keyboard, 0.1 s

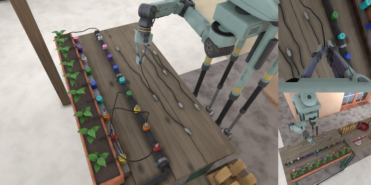R 6 716 802, -14 89 -43, -98 -18 -5, 11. Base. Camera 841, 0 78 63, 100 0 0

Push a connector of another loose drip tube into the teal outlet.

> a2 r2 s1 k3 e1 x11
